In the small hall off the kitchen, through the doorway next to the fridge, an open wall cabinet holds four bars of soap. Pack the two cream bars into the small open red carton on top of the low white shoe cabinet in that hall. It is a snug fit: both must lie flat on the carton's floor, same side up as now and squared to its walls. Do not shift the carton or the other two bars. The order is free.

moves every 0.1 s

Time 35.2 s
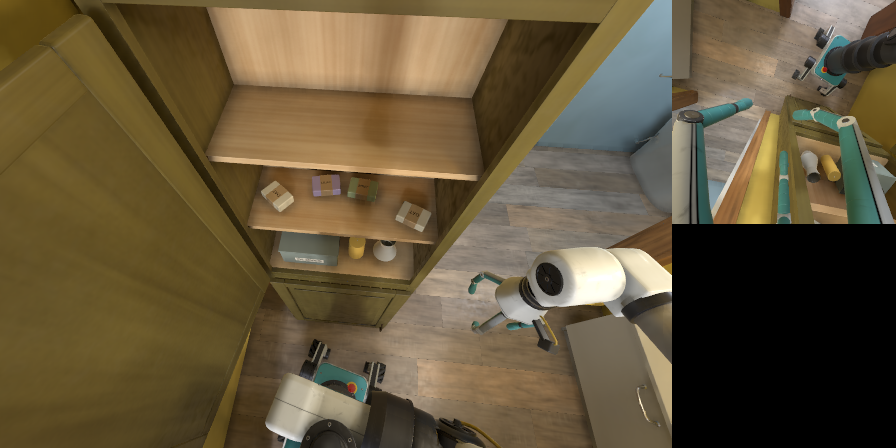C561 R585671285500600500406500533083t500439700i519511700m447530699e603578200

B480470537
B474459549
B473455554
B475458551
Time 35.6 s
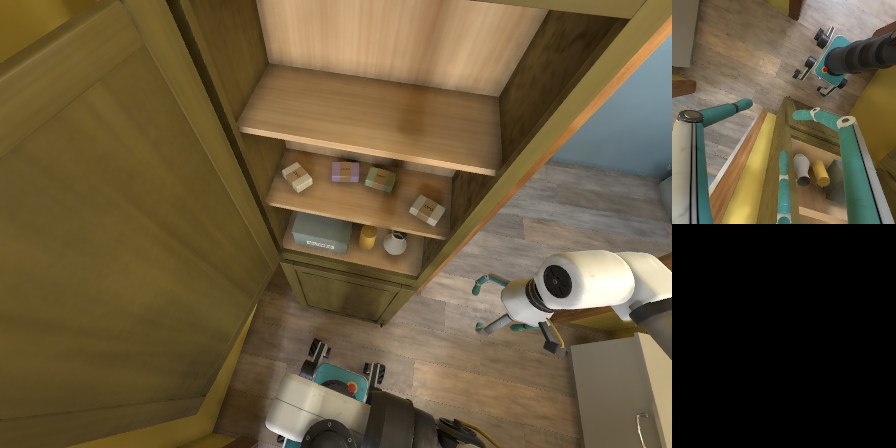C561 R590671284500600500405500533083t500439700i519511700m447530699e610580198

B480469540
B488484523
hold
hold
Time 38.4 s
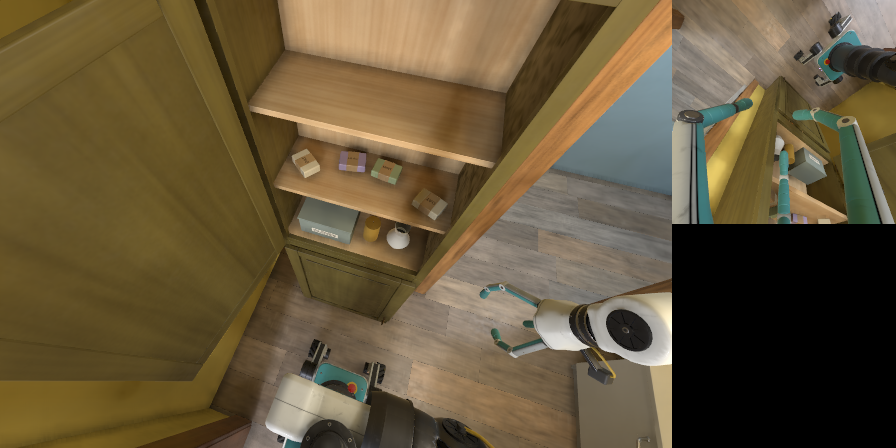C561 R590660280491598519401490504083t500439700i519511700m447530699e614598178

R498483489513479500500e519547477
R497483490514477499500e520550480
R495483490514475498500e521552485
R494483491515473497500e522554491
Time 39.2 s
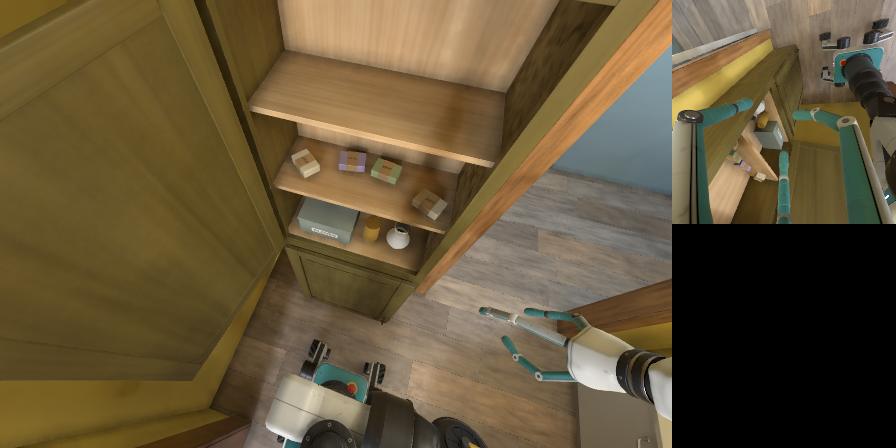C561 R586649276476588541416502446083t500439700i519511700m447530699e627628172

R486483496517467489500e524544523
R484483497517466487500e523539527
R483482497517466485500e522534531
R482481497517466484500e520527535
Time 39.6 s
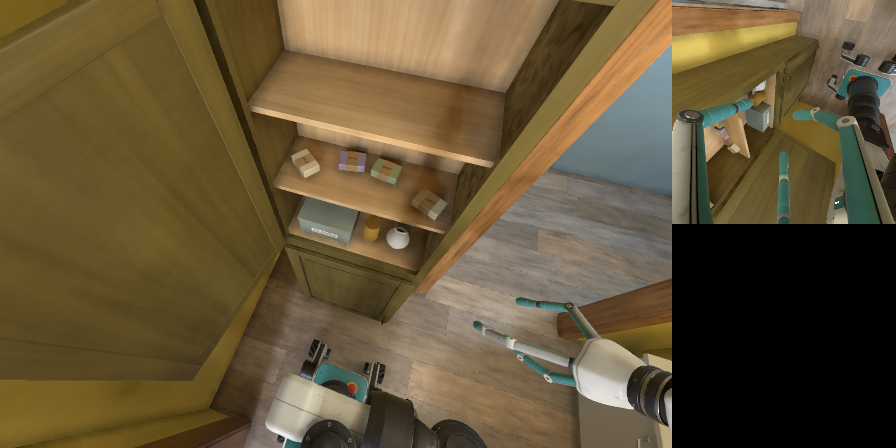C561 R582644275471583548442525422083t500439700i519511700m447530699e635641181

R480481497517466482500e518520537
R479480498517466480500e515511537
R479480498516466478500e511505536
R478480497516467477500e509498535
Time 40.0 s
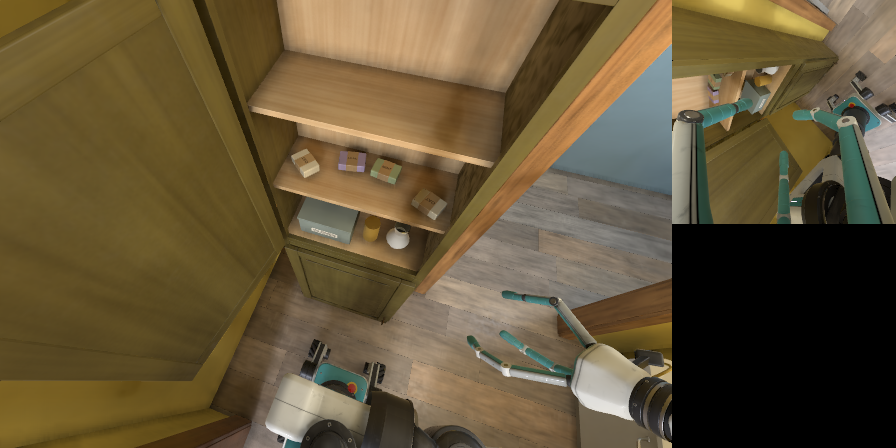C561 R576639274469579552480548415083t500439700i519511700m447530699e641647196

R478480497515468476500e507492532
R476485501513468475500e505485535
R473497512506469477500e504480542
R470512524499471480500e502478544
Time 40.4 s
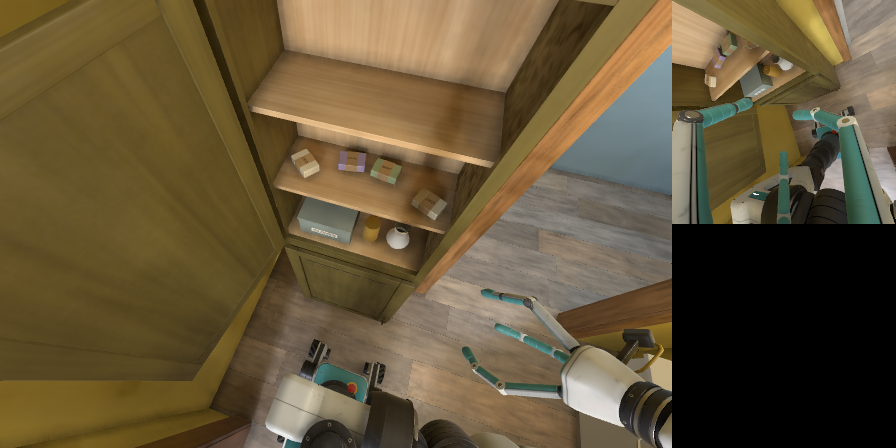C561 R570634275471580553524560423083t500439700i519511700m447530699e643642211

R469523531494473482500e500479546
R469529531491476483500e498478544
R470532527491478484500e494478542
R472532523491479484500e492477538
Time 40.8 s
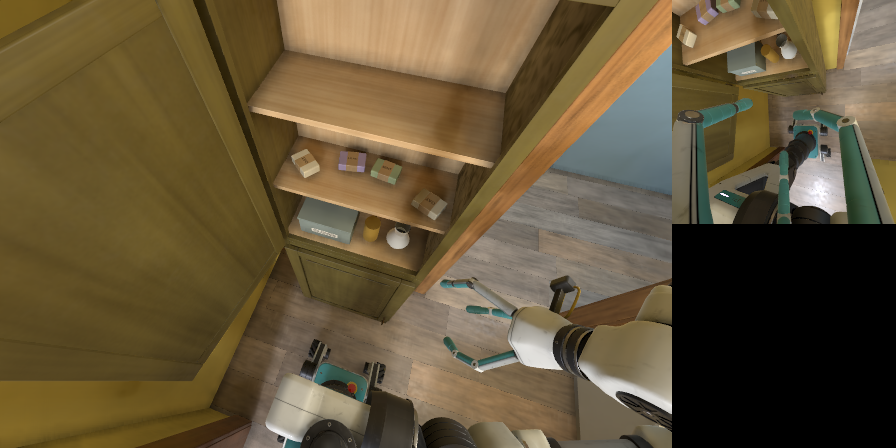C561 R561643283474589538555546430083t500439700i519511700m447530699e642633228

R475532519491481484500e491477534
R478531516492482484500e489477532
R481531513492484485500e488477527
R485529510493486485500e488479524
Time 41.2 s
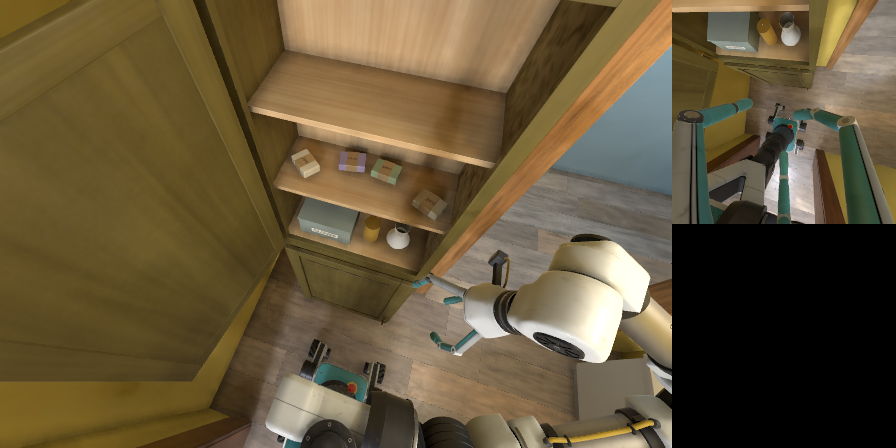C561 R555653287483595526573530439083t500439700i519511700m447530699e639625240

R488527508493487486500e488480521
R490524506494489487500e488481518
R492521505494490489500e489483514
R494518503495492490500e490485511
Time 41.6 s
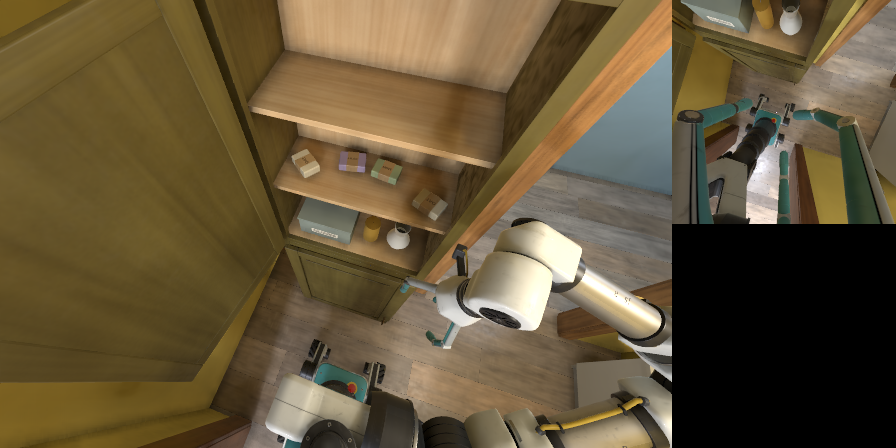C561 R553662289495598517584514448083t500439700i519511700m447530699e634617248

R496516502496493491500e492488509
R498513501497494492500e494491506
R498510501497495494500e496494504
R499506500498497496500e497496501
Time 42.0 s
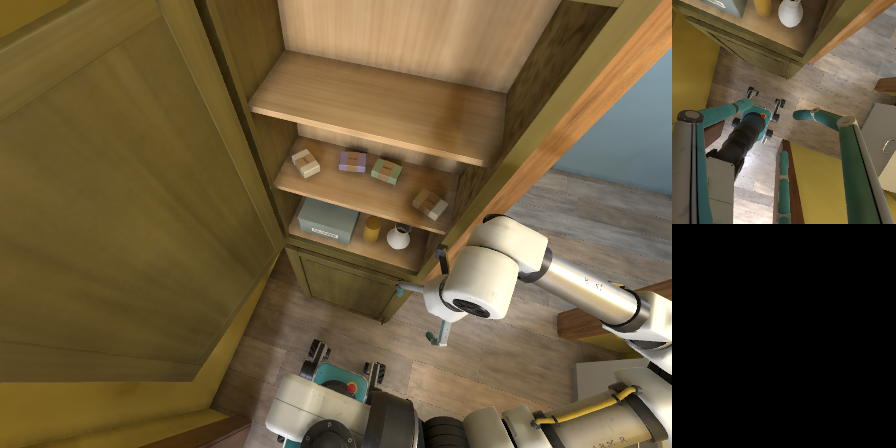C561 R553668290504599512589502455083t500439700i519511700m447530699e631613251

R499503500
hold
R498500499
hold
hold
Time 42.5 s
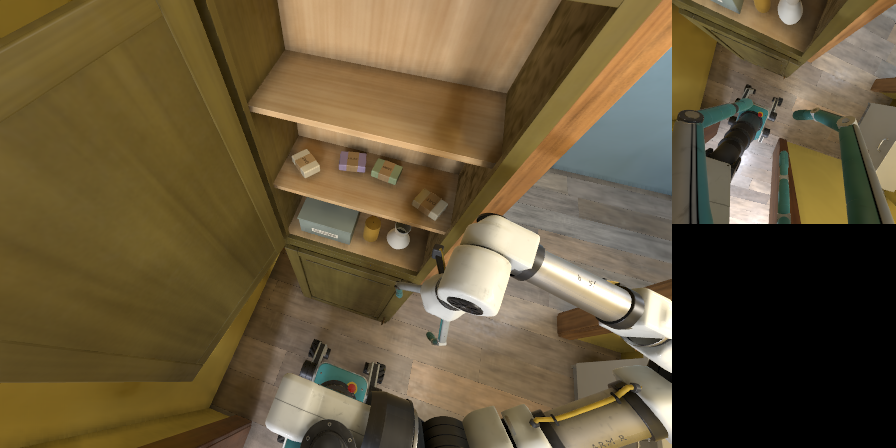C561 R553669290505599511590500456083t500439700i519511700m447530699e630612252

R495495515504499494500
R491491532508498488500
R488488545511498483500
R486486550513498481500e462467533
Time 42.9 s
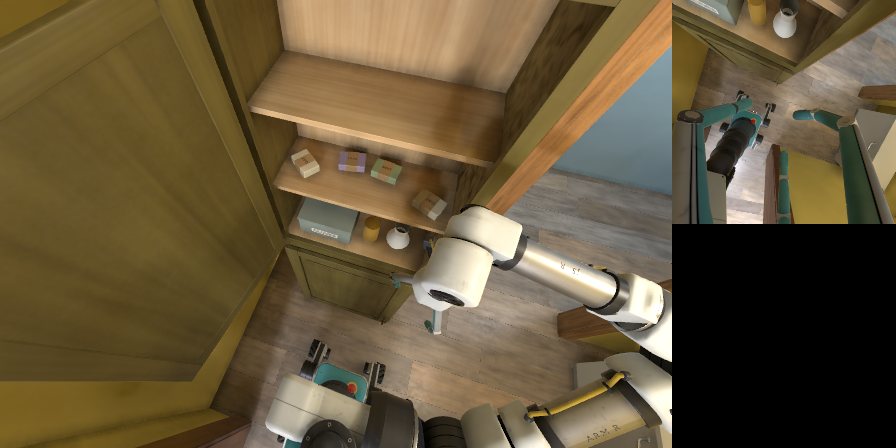C561 R551667298514597517590494457083t500439700i519511700m447530699e624607259

R486485551514498481500e460468530
R487485551514497481500e457464521
R488485550514497481500e455462515
R489485550514497480500e454465514
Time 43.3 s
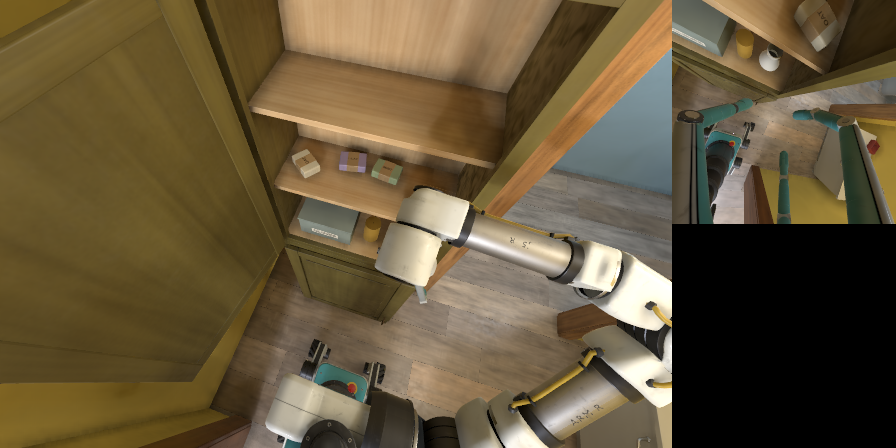C561 R549662315533589531589482458083t500439700i519511700m447530699e610595267

R491485550514498480500e453468513
R492485550514498480500e451468509
R494485550514498481500e452472508
R496485549513497480500e455478509
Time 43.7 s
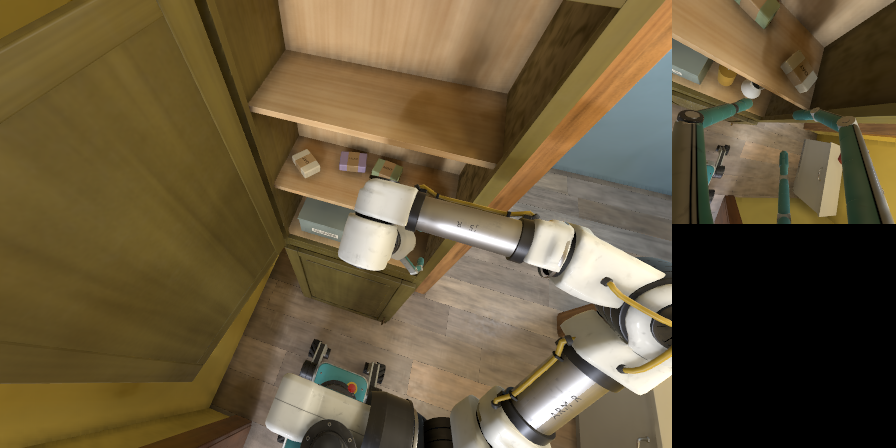C561 R549657330548577542585471456083t500439700i519511700m447530699e594584271

R500486549513497480500
R503487546512497481500
R504490533509498486500
R502493518
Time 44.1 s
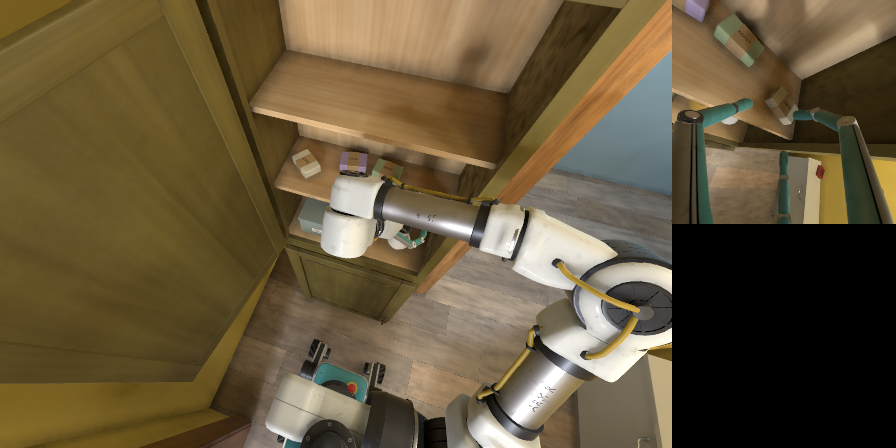C561 R550652347562558553578458454083t500439700i519511700m447530699e582581275

hold
hold
hold
hold
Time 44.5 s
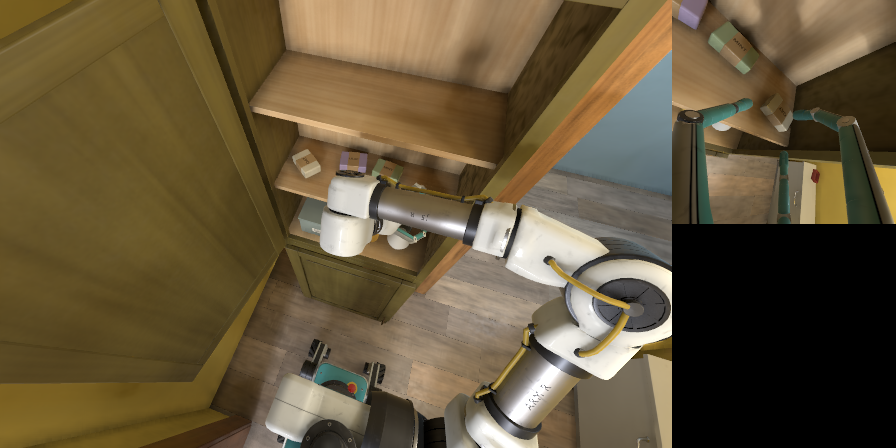C561 R551651349563555555577457453083t500439700i519511700m447530699e581581275

R514508505
R528515510
R529515510
R518510507
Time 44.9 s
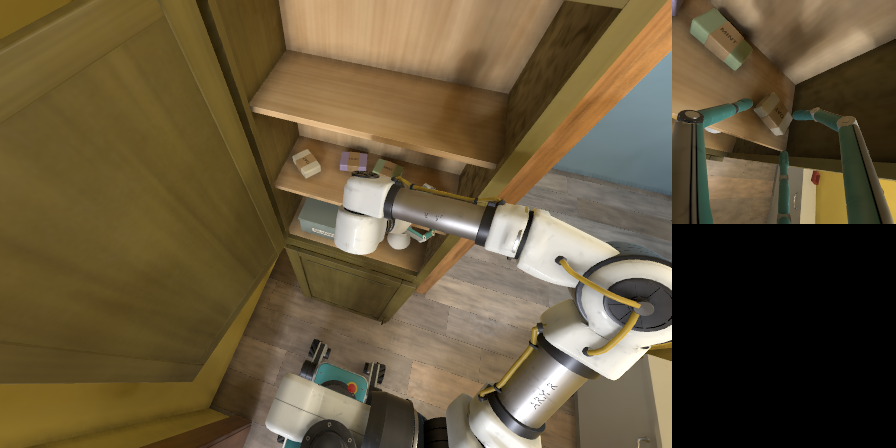C561 R558655352563555555577457453083t500439700i519511700m447530699e586583275

R506503502
hold
hold
R506505506501500500500
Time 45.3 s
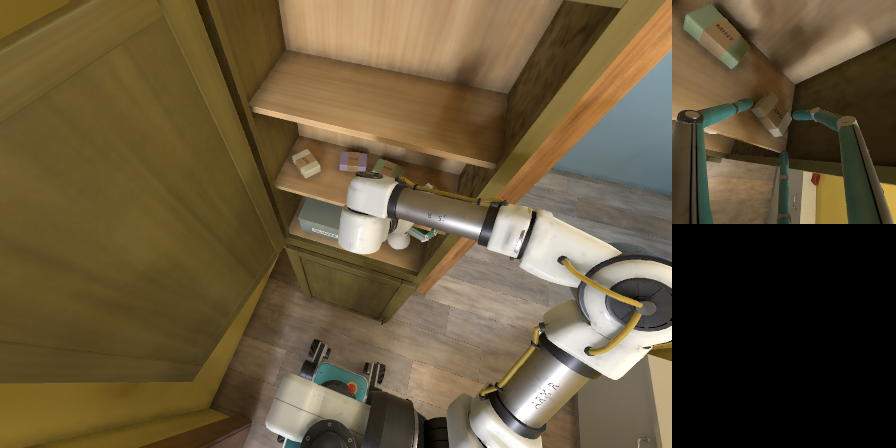C561 R559655352563555555577457453083t500439700i519511700m447530699e587584275

R513511512
R518516516
R519517517501501501500
R517515515
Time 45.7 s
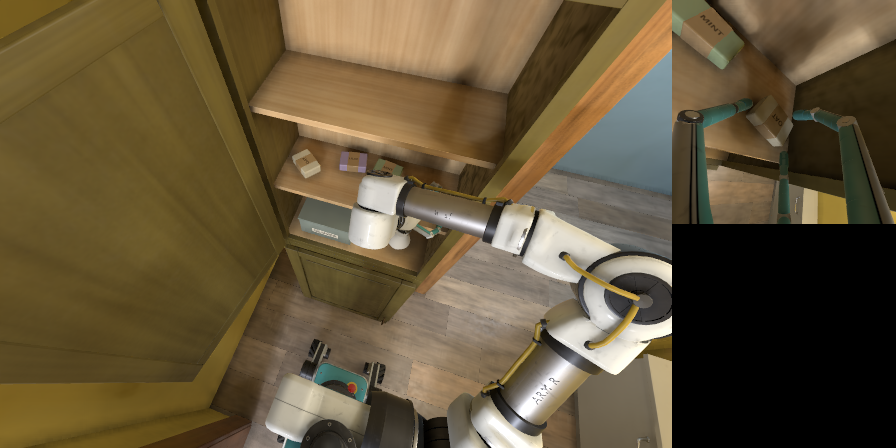C561 R565660357563554555577458453083t500439700i519511700m447530699e590587277

R513512512
R509507507
R504503504e503501499
hold
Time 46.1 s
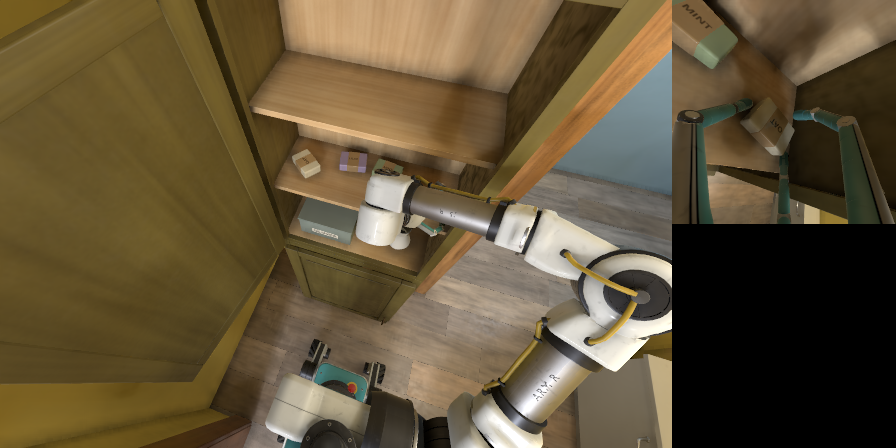C561 R568663360563554555577459452083t500439700i519511700m447530699e592589278

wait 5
R499498499
hold
hold
Rt500514500m512493500
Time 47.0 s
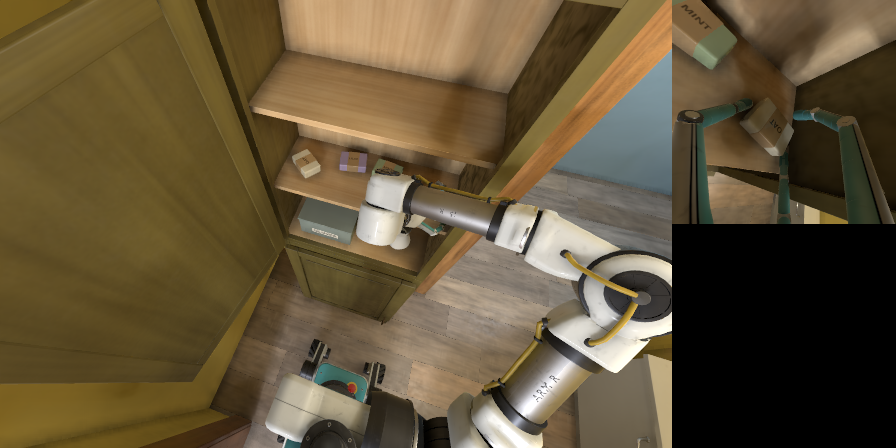C561 R568663360563554555577459452083t500439700i519511700m447530699e592588277

hold
Rt500514500m512494500
Rt500514499m511493500
Rm511492499
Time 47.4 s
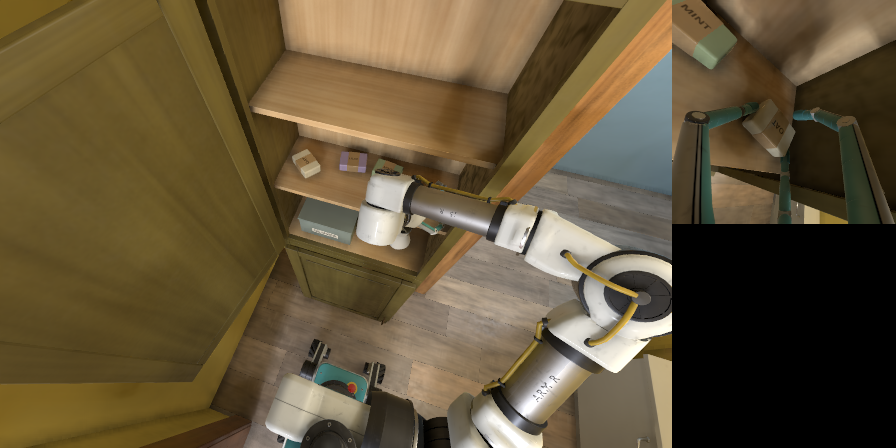C561 R568663360563554555577459452070t500451700i519511700m455529700e592588277

Rt500511499m510490499
Rt500508499m510488499
hold
hold
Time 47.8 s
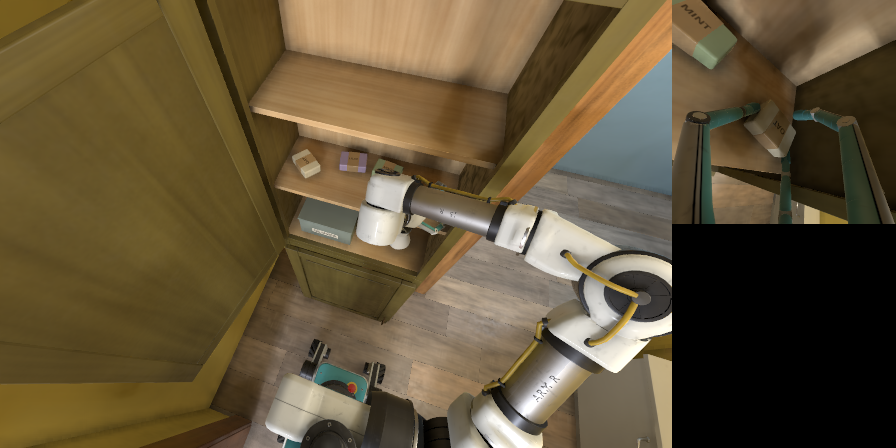C561 R568663360563554555577459452069t500453700i519511700m455529700e592588277

R493491494
R487483488
R478475480499500501500
R471473472498500503500
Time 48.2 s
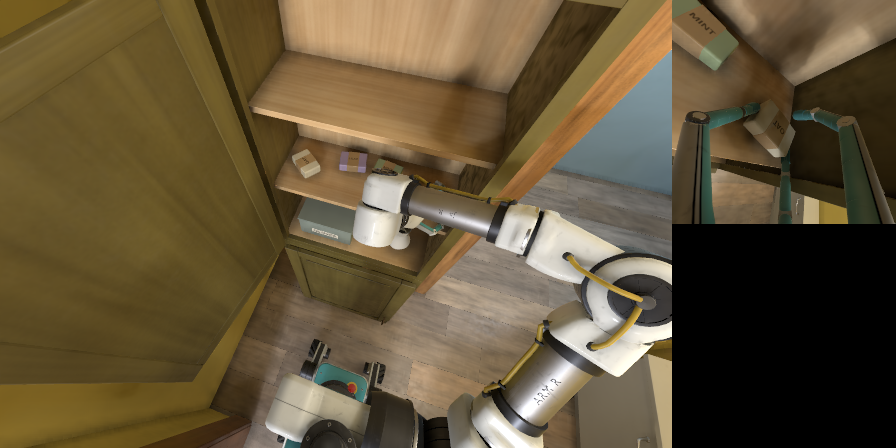C561 R565659357563555555578459452070t500452700i519511700m455529700e591586276

R465477464495500506500
R463484456492501509500
R468496449489502511500
R477509445487503512500e511500491
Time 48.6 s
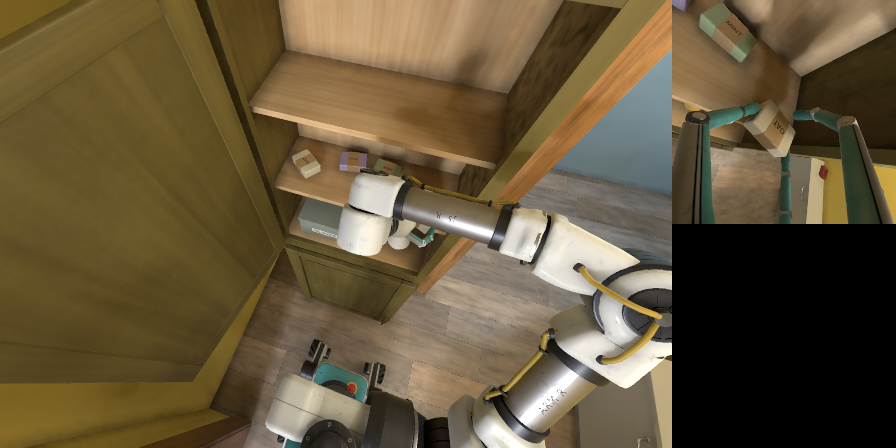C561 R555654345559563551581462455070t500452700i519511700m455529700e590583273

R490524446486505511500
R501537449486507509500
R511547454487509507500
R518552459489510505500
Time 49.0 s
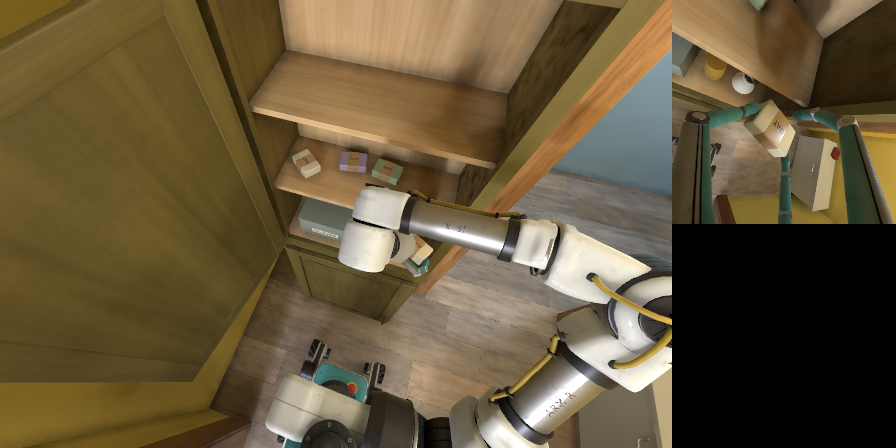C561 R553665328554576537582464455070t500452700i519511700m455529700e595585272

R525555464490510504500e523523506
R529556467491511503500
R533556471493511502500
R536556474494510502500
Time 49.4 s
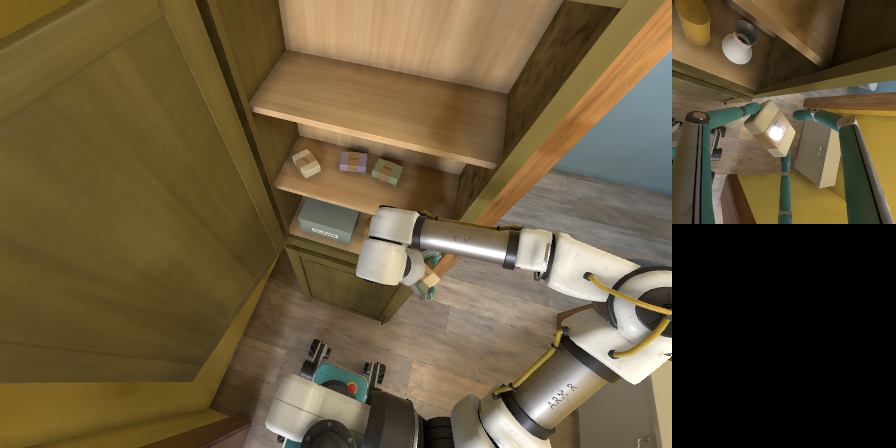C561 R563683316554581524578463449070t500452700i519511700m455529700e602593274

R538557476496509501500
R538557476497508501500
R536559476498507500500e526532501
R533559476499506499500
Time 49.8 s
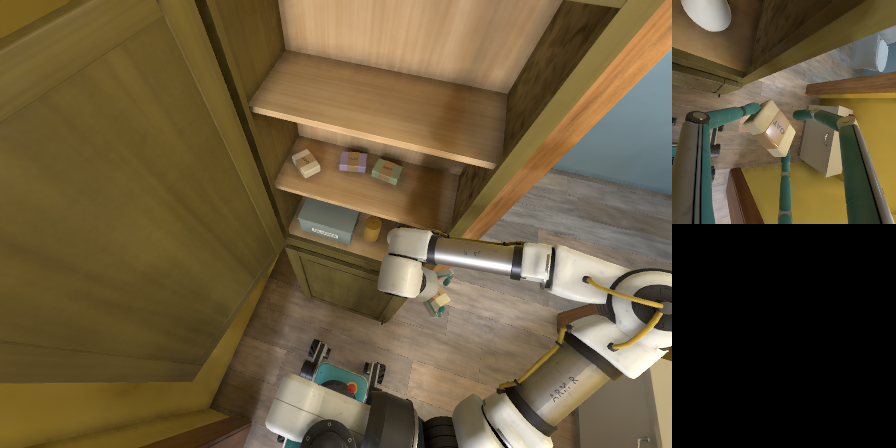C561 R575702309555582515573461444070t500453700i519511700m455529700e611603275

R531561477499506499500
R529562477500506498500
R528564478500505498500
R527564478500505498500e511542512
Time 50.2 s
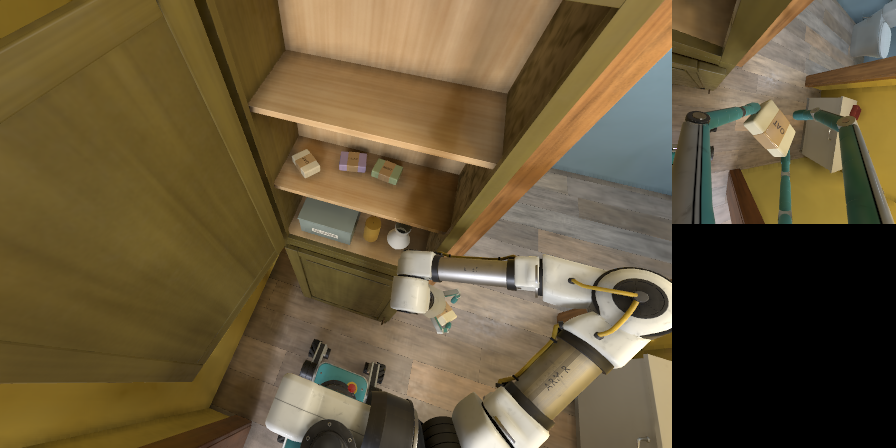C561 R585722302558581511569460439070t500453700i519511700m455529700e616615279

R526564479500505498500e517550508
R527564480500506498500e523561502
R529564480501506498500e530570490
R532563480501507498500e531566482
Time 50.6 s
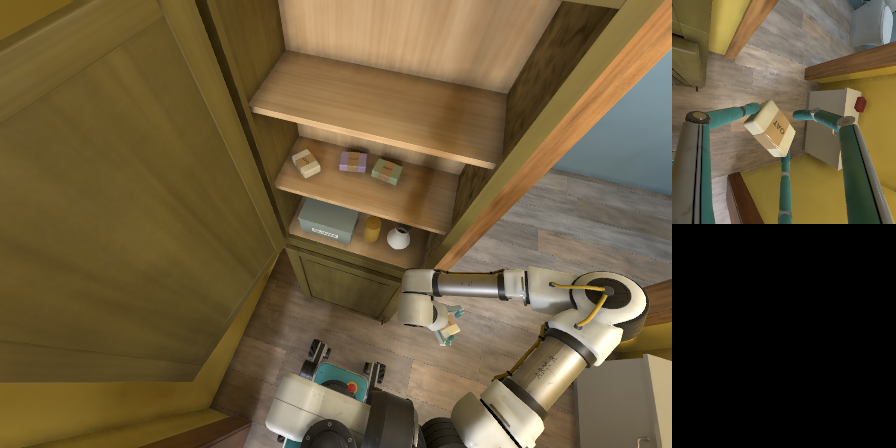C561 R594743296560580508564458435070t500452700i519511700m455529700e622633281

R535561480501507499500e534565468
R538559479502507500500e536562454
R541556479502508501500e537557442
R545553480502509502500e534547436
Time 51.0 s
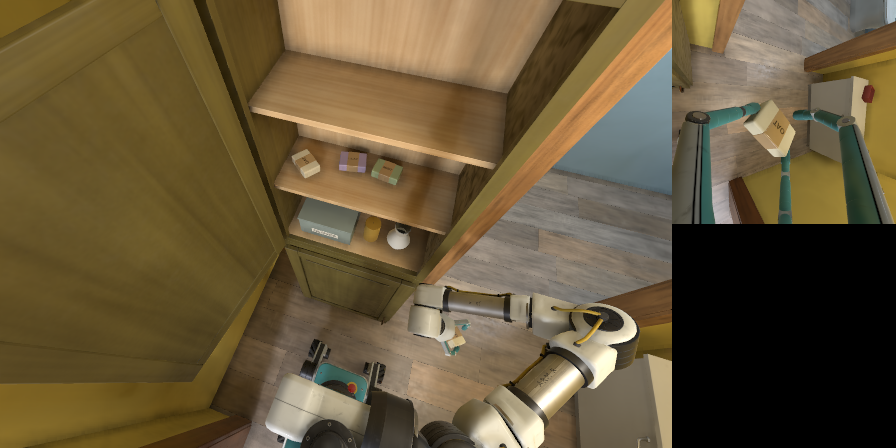C561 R606762289561579504558459430070t500452700i519511700m455529700e632653269

R549550484502510502500e529540434
R553548488502511503500e522529440
R556546494501511503500
R555543498501511503500
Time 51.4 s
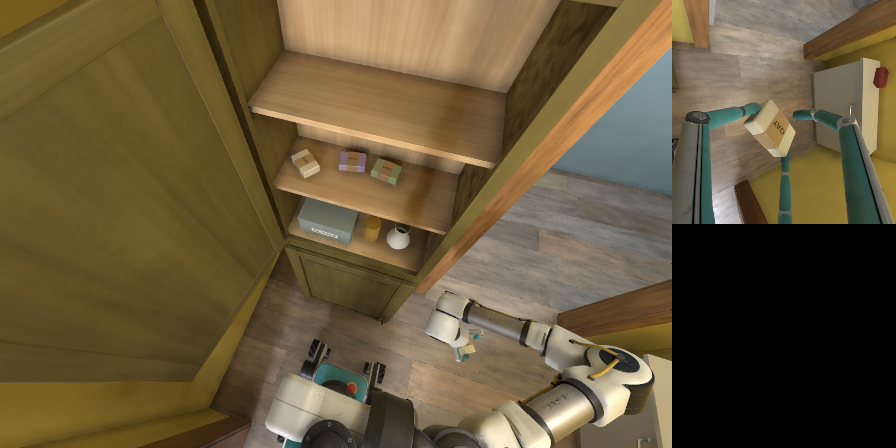C561 R622779285558581498550462423070t500453700i519511700m455529700e639663252

R541530500500509502500
R523516500
hold
hold
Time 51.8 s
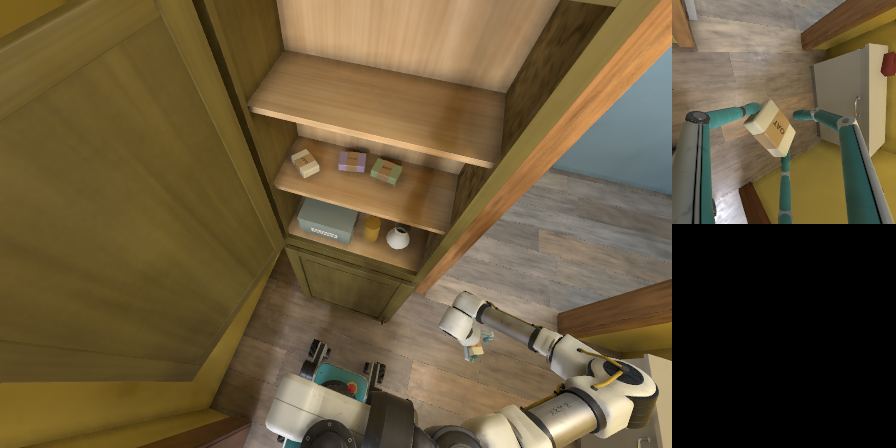C561 R632787285557582493545462419070t500453700i519511700m455529700e640666248

hold
hold
hold
B501499500
B506494499
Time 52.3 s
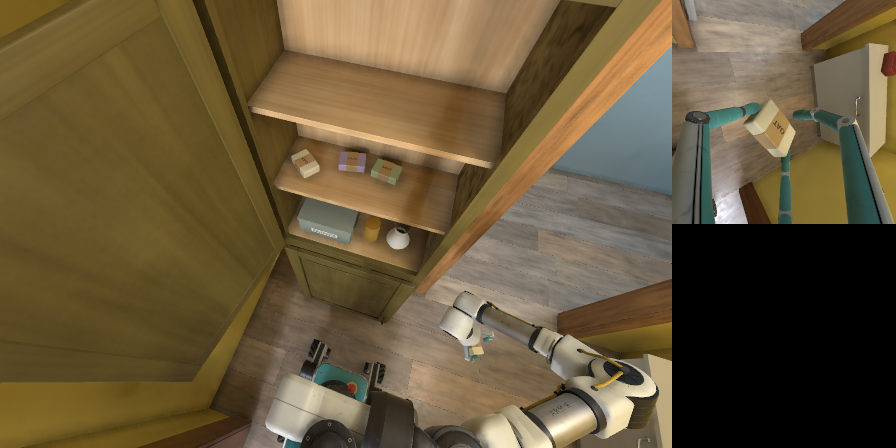C561 R632787285557582493545462419070t500452700i519511700m455529700e641666248

B516486497
B528477494
R503501500500500501500 B537469492
R502501499 B543464491
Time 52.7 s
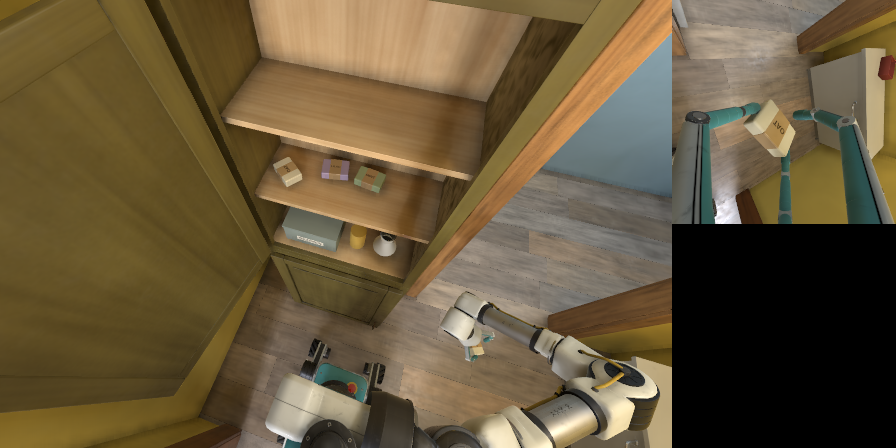C561 R635787285557582493545462419070t500452700i519511700m455529700e640666245

B545462491
B544464491
B539469492
B531476493
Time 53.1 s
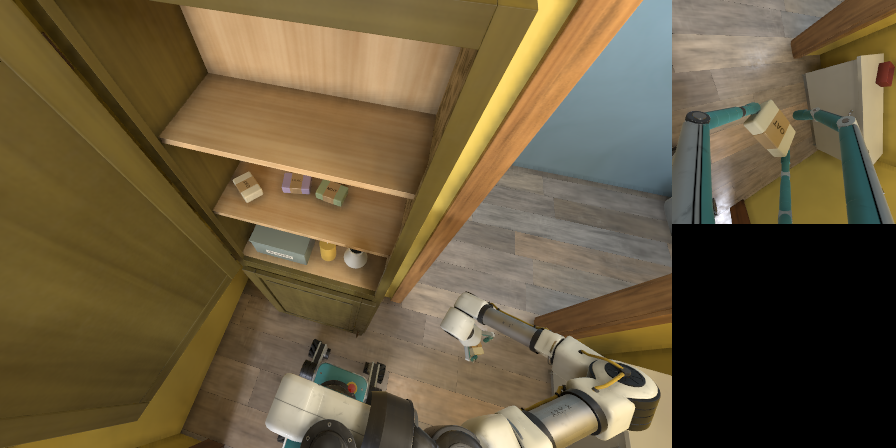C561 R631788285556583493545463419070t500453700i519511700m455529700e637665246

B521484496
B510492498
B502494501
B500487505
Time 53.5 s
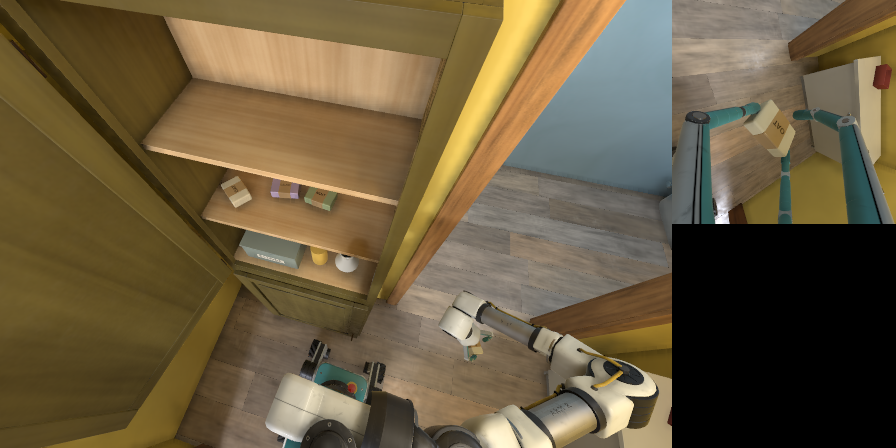C561 R631787285556582493545463419070t500453700i519511700m455529700e640665248

B502476508
B504464511
B505455514
B506448517
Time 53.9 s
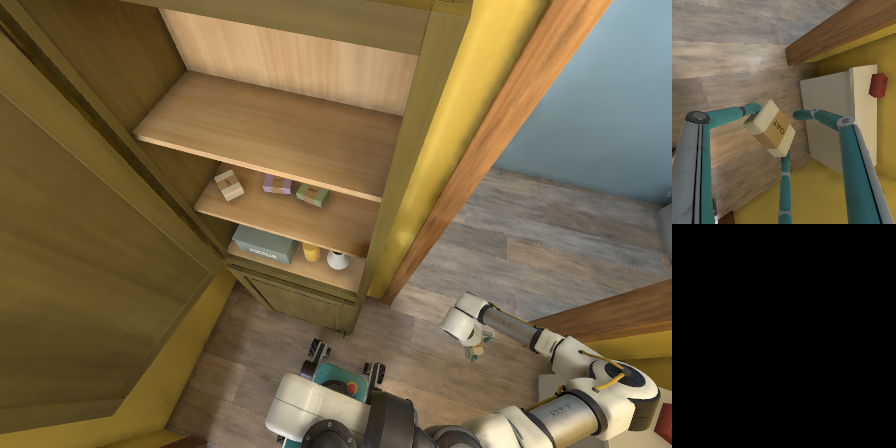C561 R635787284556582493545463419070t500453700i519511700m455529700e641665246

B507444519
B508441520
B509439520
B509439520
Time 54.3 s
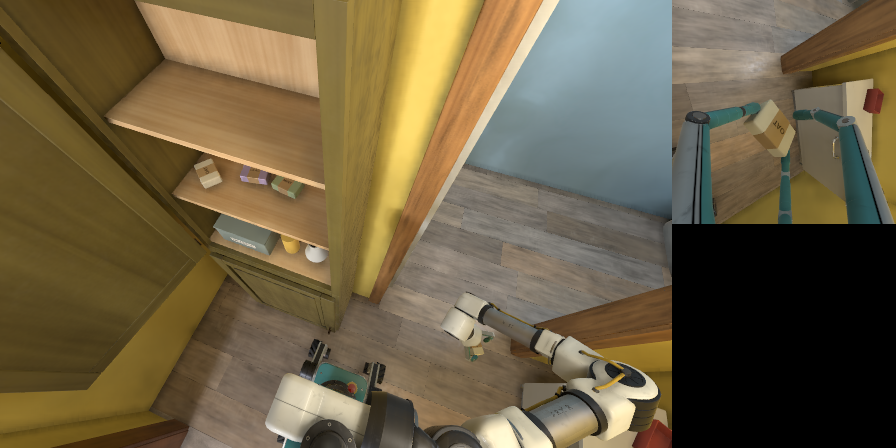C561 R633787285556583493545463419070t500453700i519511700m455529700e638665246

B508440520
B507443519
B507448518
B506455515
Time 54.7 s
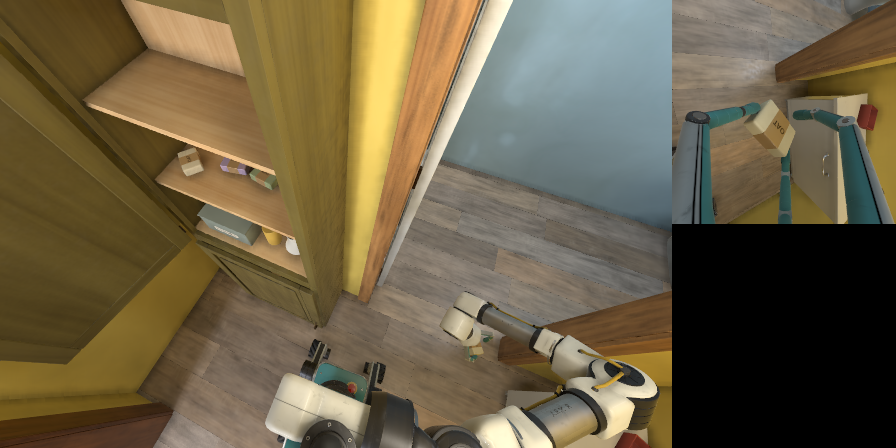C561 R631787285556583493545463419070t500453700i519511700m455529700e639666248

B504463512
B503473509
B502483506
B501492502
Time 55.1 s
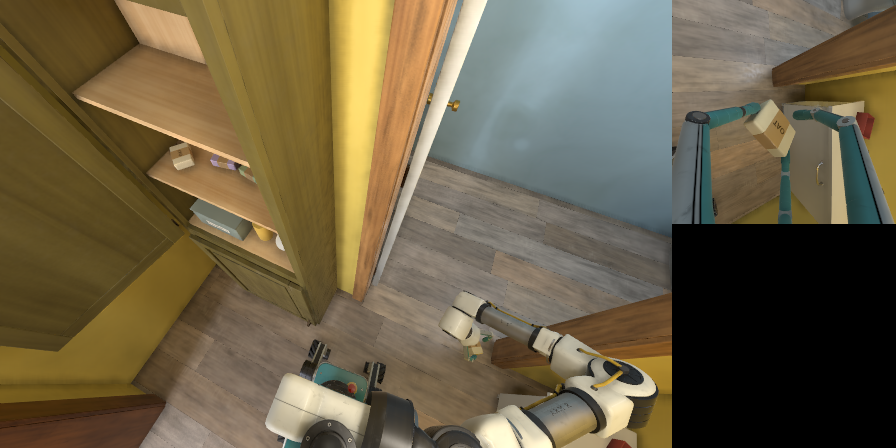C561 R629787286556583493545463419070t500453700i519511700m455529700e637666249

B502492494
B504483482
B506469470
B508456460
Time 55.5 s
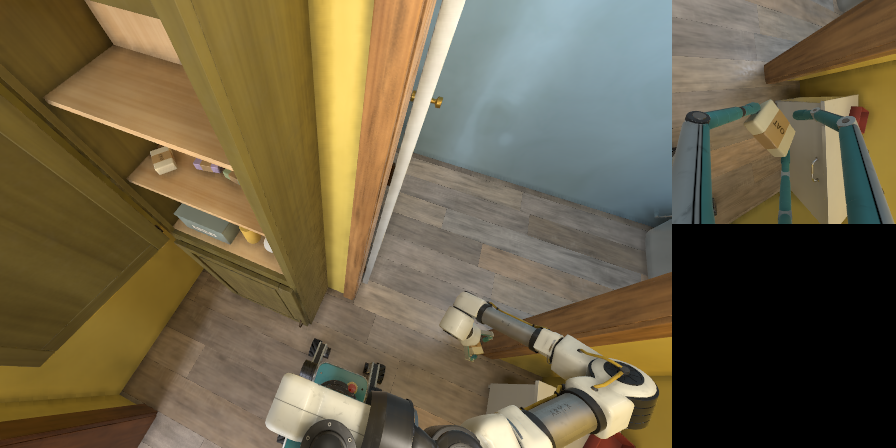C561 R635786284557582493545462419070t500452700i519511700m455529700e643665248

B509447451
B509443446
B510442444
B510444444
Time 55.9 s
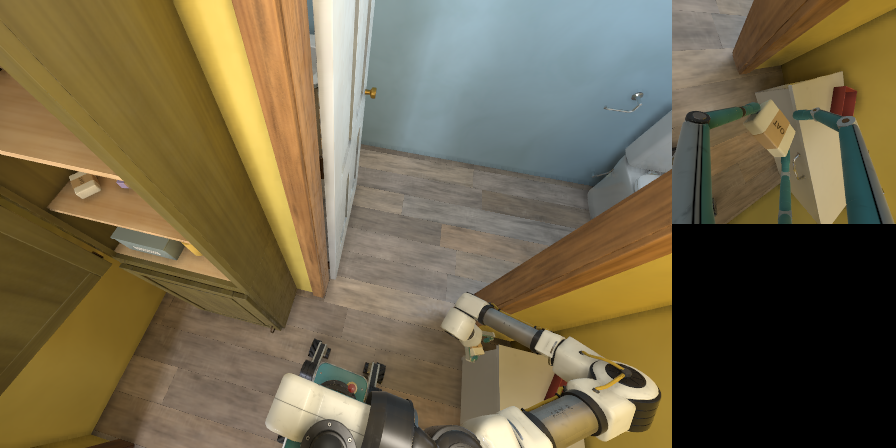C561 R633787285556583493545463419070t500452700i519511700m455529700e638665250

B509448447
B508455454
B507464464
B505475475
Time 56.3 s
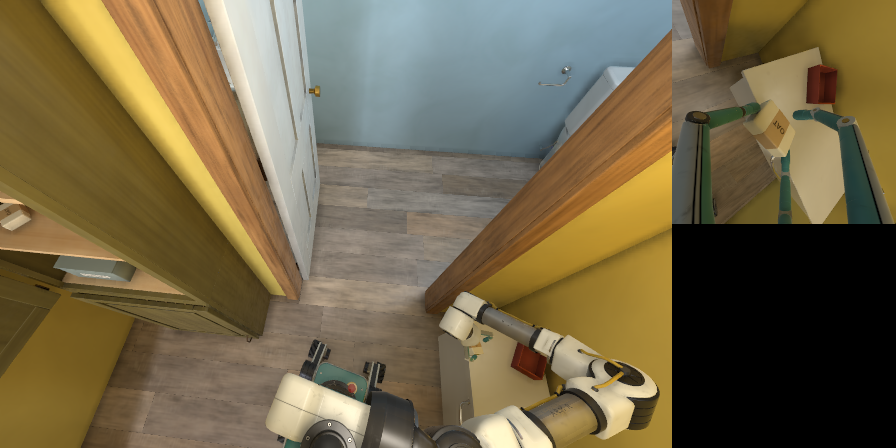C561 R630788286556583493545463419070t500453700i519511700m455529700e636665250

B502487488
hold
hold
hold
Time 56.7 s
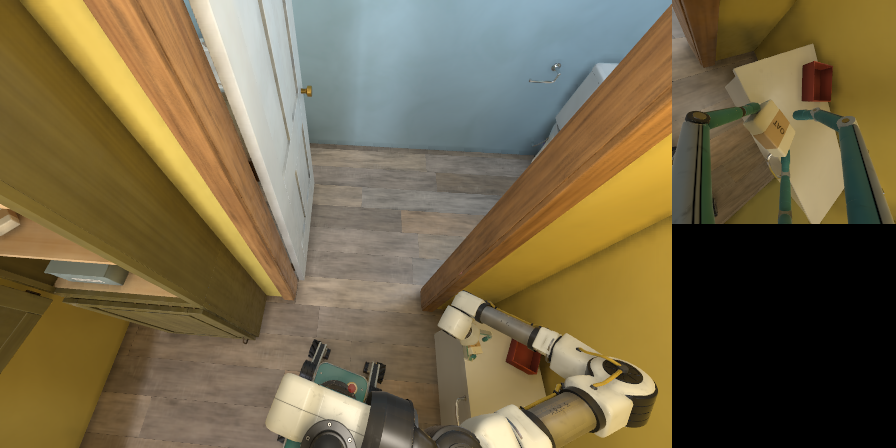C561 R630787286556582493545463419070t500452700i519511700m455529700e639666249

hold
hold
hold
hold
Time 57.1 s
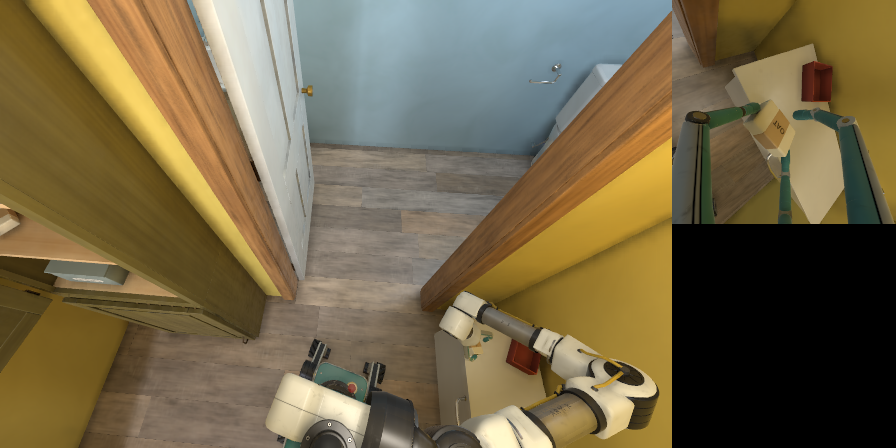C561 R632787285556583493545463419070t500452700i519511700m455529700e640666248

hold
hold
R504509485500504495500
R510520471499507489500
R514529459499510485500
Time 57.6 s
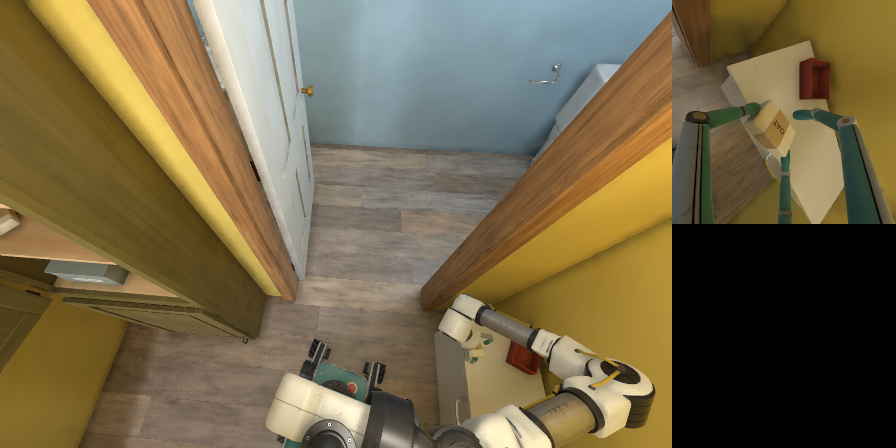C561 R633788283558581492543462418070t500452700i519511700m455529700e640668248

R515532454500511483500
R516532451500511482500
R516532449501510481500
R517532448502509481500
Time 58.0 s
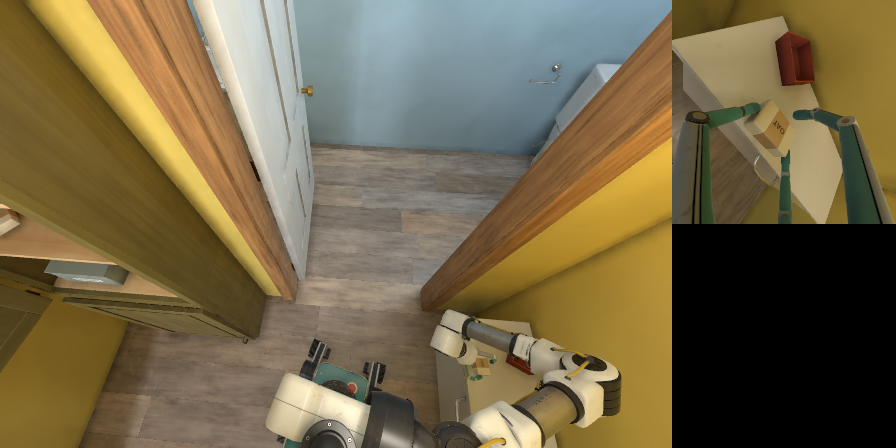C561 R640799267572568483523455414070t500452700i519511700m455529700e636679252

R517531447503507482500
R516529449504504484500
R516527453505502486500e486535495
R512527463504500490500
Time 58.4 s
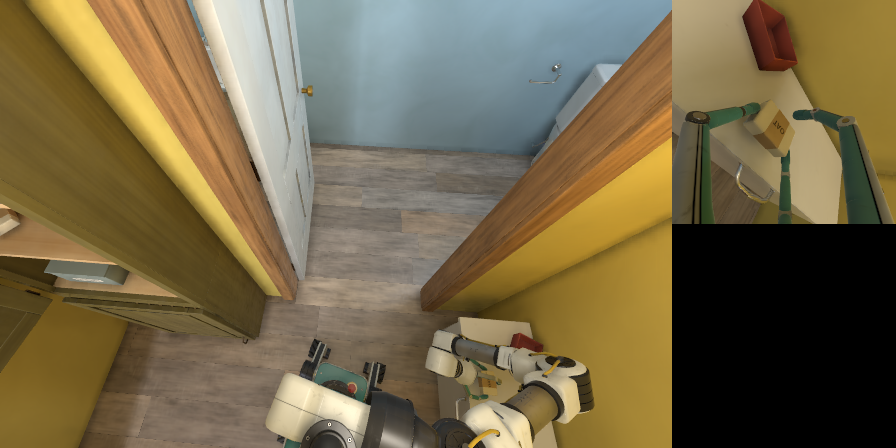C561 R646809251582554481509455411069t500453700i519511700m456529700e631692251

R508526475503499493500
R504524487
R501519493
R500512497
